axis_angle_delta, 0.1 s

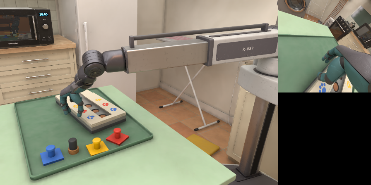R 871 -126 79, -6 -3 -100, 69 -72 -1, 41, tips 15 20 122, 24 75 123, 6 76 123, -8 31 78, -18 32 70. Camera 886 648 470, -31 -87 -38, -94 33 2

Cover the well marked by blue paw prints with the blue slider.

position: 2.4 4.6 0.0; rotation: 0.16 -0.10 0.98 7.6; gripper: 4.1; thumb: 0.0 0.0 0.0; index: 0.0 0.0 0.0; middle: 0.0 0.0 0.0; ring: 0.0 0.0 0.0; little: 0.0 0.0 0.0
